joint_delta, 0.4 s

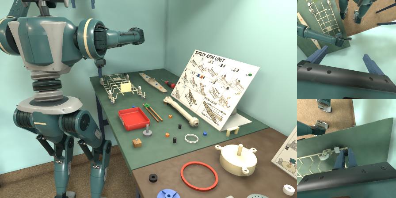R joints 87 27 -103 108 -97 77 -41, 398 -64 53, 1 0 -100, 84 54 1, 12. L joints 141 3 -93 66 -42 110 -109, 351 -27 493, 0 2 -100, -1 100 2, 110. Torso joints 391. Base. Camera -817 -623 466, 89 16 -42, 17 -98 0

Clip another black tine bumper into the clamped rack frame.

R490497493494489492499488 L499499500499500500499500 B500500500
